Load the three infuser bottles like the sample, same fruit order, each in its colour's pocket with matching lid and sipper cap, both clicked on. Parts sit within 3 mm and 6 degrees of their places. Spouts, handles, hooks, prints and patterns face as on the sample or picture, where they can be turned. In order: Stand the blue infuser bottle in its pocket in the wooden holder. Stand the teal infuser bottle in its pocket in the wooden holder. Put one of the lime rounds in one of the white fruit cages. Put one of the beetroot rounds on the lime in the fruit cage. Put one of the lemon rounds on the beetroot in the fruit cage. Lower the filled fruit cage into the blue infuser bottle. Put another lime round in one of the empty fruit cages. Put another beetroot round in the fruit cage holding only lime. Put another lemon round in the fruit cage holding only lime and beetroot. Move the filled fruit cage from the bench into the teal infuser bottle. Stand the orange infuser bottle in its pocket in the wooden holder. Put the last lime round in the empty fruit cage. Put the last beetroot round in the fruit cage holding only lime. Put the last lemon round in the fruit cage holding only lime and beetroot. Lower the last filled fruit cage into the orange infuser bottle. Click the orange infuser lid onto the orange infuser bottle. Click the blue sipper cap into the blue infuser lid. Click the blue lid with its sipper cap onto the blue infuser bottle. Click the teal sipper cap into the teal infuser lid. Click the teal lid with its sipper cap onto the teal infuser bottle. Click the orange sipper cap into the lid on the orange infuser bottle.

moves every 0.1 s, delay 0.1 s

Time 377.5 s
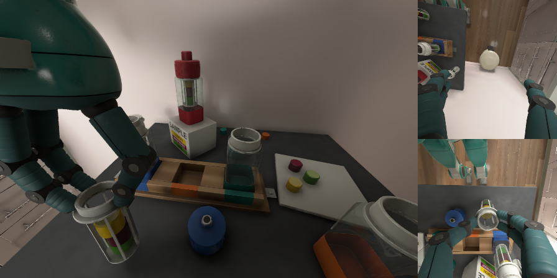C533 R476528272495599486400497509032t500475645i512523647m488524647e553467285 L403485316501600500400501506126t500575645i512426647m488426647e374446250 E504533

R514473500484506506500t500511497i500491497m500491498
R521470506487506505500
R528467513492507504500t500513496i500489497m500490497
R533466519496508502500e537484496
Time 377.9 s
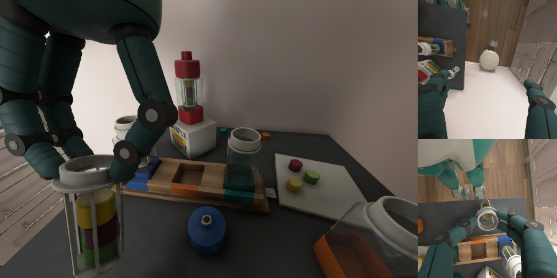C533 R482516271484592465402490519031t500475645i512523647m488524647e565469285 L403485316501600500400501506126t500575645i512426647m488426647e374446250 E504533

R535468522499509499500t500514495i500488496m500488496
R535473524506508496500
R533479525512506492500
R530484525515505490500
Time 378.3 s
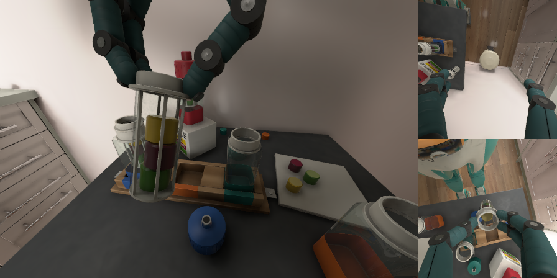C533 R497502280480592468405490531031t500476645i512523647m488524647e580461283 L403485316501600500400501506126t500575645i512426647m488426647e374446249 E504533

R529488524515505489500
R528491523514504489500t500510497i500491497m500491497
R527493522514504490500
R523501517510504493500
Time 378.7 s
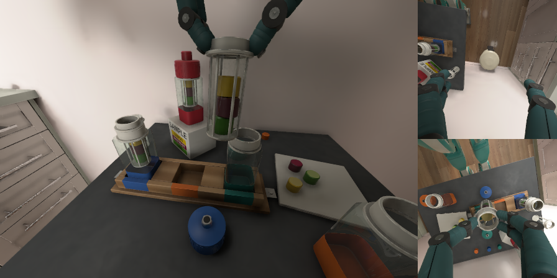C533 R511496291493599490407497537031t500476645i512523647m488524647e586451280 L403485316501600500400501506126t500575645i512426647m488426647e374446250 E504533

R518508512505503495500
R510512507502502497500
R504509503
R501505500
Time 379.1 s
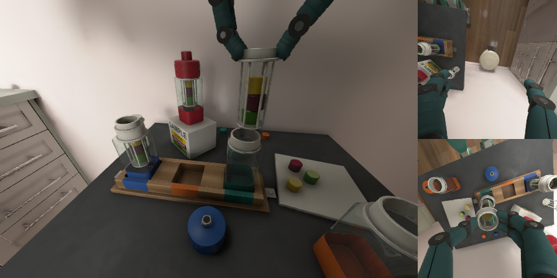C533 R519499297501600500409501541031t500476645i512523647m488524647e589450278 L403485316501600500400501506126t500575645i512426647m488426647e374446250 E504533

hold
hold
hold
hold
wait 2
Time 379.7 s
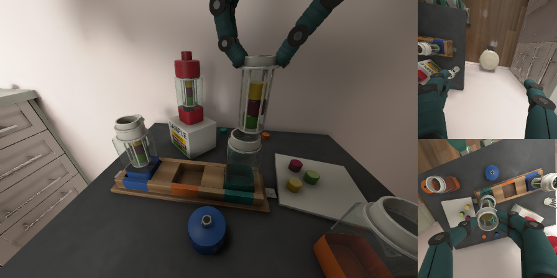C533 R519500297501600500409501541031t500476645i512523647m488524647e590451278 L403485316501600500400501506126t500575645i512426647m488426647e374446249 E504533

R497502500
R496504500
R497507501
R498508501
R499508500500500501500
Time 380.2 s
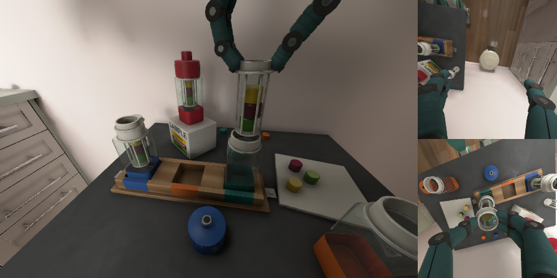C533 R518502297501600500409501541031t500476645i512523647m488524647e589452279 L403485316501600500400501506126t500575645i512426647m488426647e374446250 E504533

R500506500
R500503500
hold
hold
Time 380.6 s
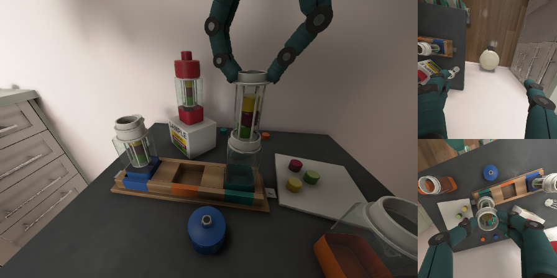C533 R518504298500600500409500541031t500476645i512523647m488524647e589453279 L403485316501600500400501506126t500575645i512426647m488426647e374446250 E504533

hold
R500505500
R501510499
R501517499501500501500e504506499
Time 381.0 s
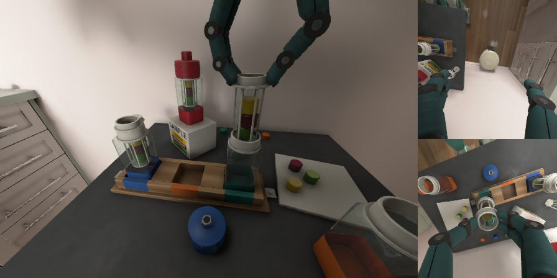C533 R518506297500600500409500541031t500476645i512523647m488524647e589454279 L403485316501600500400501506126t500575645i512426647m488426647e374446250 E504533

R501522500
R502525499501500502500
R502525499
R502522500501500501500
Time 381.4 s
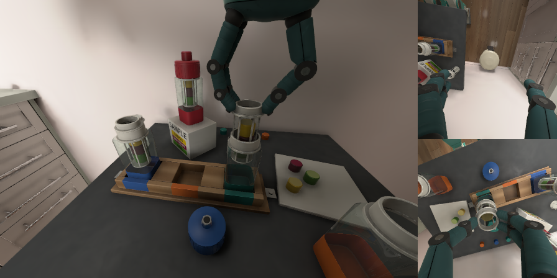C533 R518516297498600501409498541031t500476645i512523647m488524647e591458279 L403485316501600500400501506126t500575645i512426647m488426647e374446250 E504533

R501519499501500501500
R501514499
R501508500t500507498i500493498m500493498
Rt500502499i500498499m500498499
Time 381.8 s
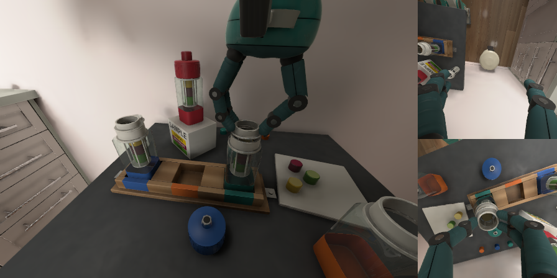C533 R519523297497600502409497541031t500476645i512523647m488524647e592463279 L403485316501600500400501506126t500575645i512426647m488426647e374446250 E504533

Rt500499500i500501500m500501500
Rt500498500i500502500m500503500
Rt500497500i500504500m500504500
Rt500496500i500505500m500505500
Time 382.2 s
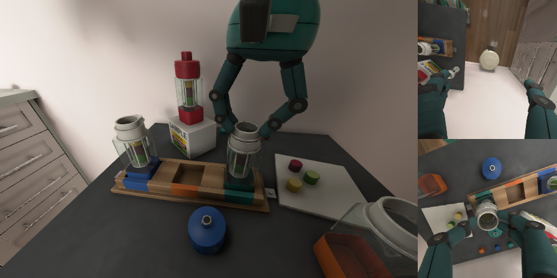C533 R519524297497600502409497541035t500474645i512525647m488526647e592464278 L403485316501600500400501506126t500575645i512426647m488426647e374446249 E504533

Rt500492500i500509500m500508500
Ri500507500
hold
R500499500
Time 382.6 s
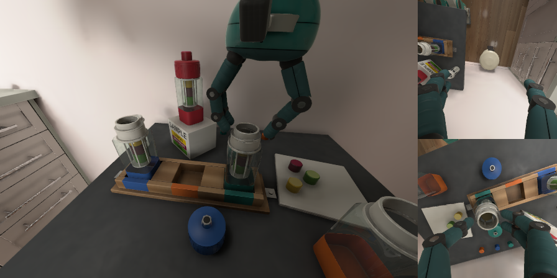C533 R519524297497600502409497541049t500466645i512533647m488533647e592464278 L403485316501600500400501506126t500575645i512426647m488426647e374446250 E504533

R500494500
R502487500
R510479500
R521473501
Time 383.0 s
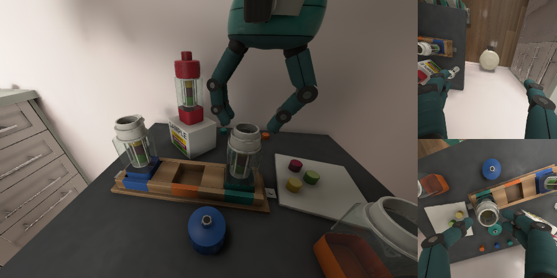C533 R520520297497600502409497541051t500465645i512534647m488534646e593462278 L403485316501600500400501506126t500575645i512426647m488426647e374446249 E504533

R535478500
R548488500
R554496501e543494471
R554498501e540494468
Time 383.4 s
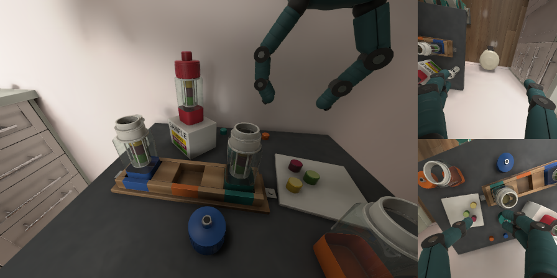C533 R536512297497600502409496541052t500465645i512534647m488534646e605458271 L403485316501600500400501506126t500575645i512426647m488426647e374446249 E504533

R554499501e537495466
R553498501
R554498500
R554495501
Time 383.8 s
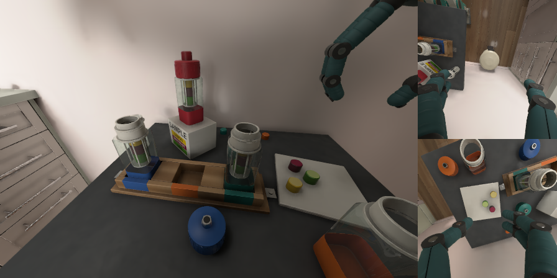C533 R560511297497600502409496541052t500465645i512534647m488534646e622455257 L403485316501600500400501506126t500575645i512426647m488426647e374446250 E504533

R553493501
R553493501
R552492501
R550492500
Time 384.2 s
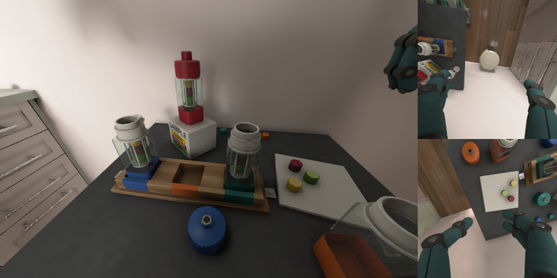C533 R583508297497600502409496541052t500465645i512534647m488534646e632453241 L403485316501600500400501506126t500575645i512426647m488426647e374446250 E504533

R541494500
R530496501
R519497501
R511498500
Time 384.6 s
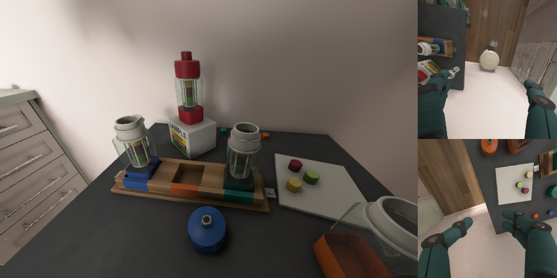C533 R599506297496600502409496541052t500465645i512534647m488534646e636450231 L403485316501600500400501506126t500575645i512426647m488426647e374446250 E504533

R505500500
hold
R500500500
hold
B500500499
B499500490
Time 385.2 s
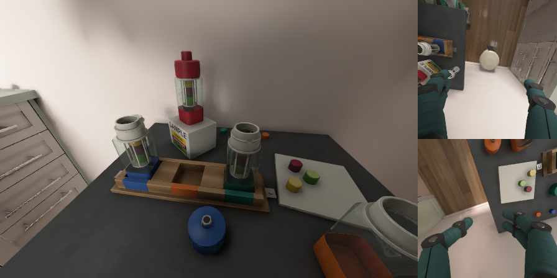C533 R601505297497600502409496541052t500465645i512534647m488534646e636450230 L403485316501600500400501506126t500575645i512426647m488426647e374446249 E504533

B497499475
B496498458
B495498445
B494498438
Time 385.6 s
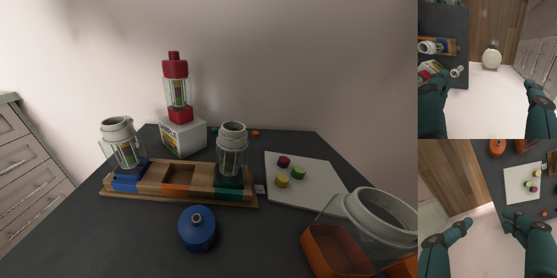C533 R602505297497600502410496542052t500465645i512534647m488534646e636450228 L405484318501600500400501508126t500575645i512426647m488426647e374446253 E504533

B493498437
B494499442
B495499453
B497499469
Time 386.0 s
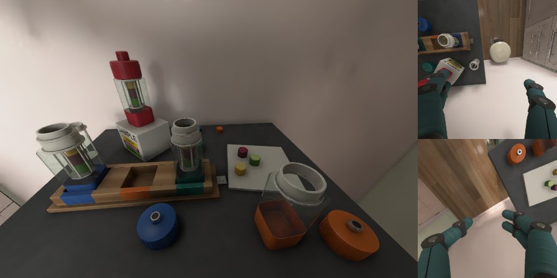C534 R601505296497600502410496543052t500465645i512534647m488534646e634450228 L403485318500600500400501508126t500575645i512426647m488426647e373446253 E504533

B499499486
hold
hold
hold
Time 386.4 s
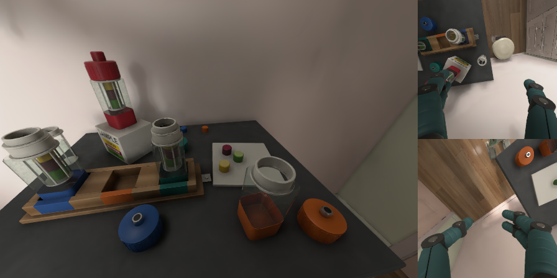C534 R597507297497600502409496542052t500465645i512534647m488534646e631452229 L399486317500600500400500507126t500575645i512426647m488426647e369448251 E504533

hold
hold
hold
E507503
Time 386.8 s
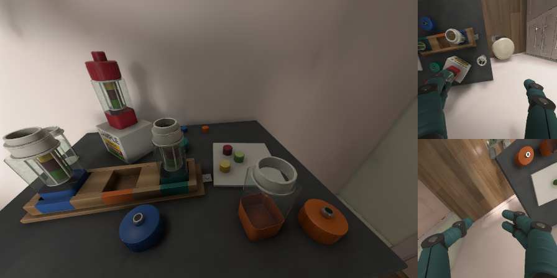C534 R597507297497600502409496542052t500465645i512534647m488534646e631452229 L400486317501600500400501507126t500575645i512426647m488426647e370448251 E504533

E527511
E551522
E564527
E556524
